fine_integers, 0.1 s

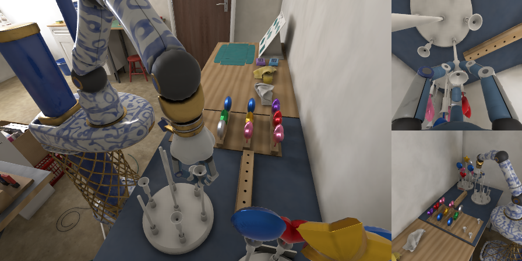R 516 -265 225, 9 2 -100, 86 51 9, 10, tips 0 -12 147, 12 6 148, -11 6 147. Base. Camera 601 -533 600, -23 73 -64, 97 24 -7
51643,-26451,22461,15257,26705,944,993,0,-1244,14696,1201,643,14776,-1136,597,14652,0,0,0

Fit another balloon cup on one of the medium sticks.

51637,-26455,21647,15258,26696,946,0,0,-604,14399,-207,-108,13986,-53,236,14115,11,11,4
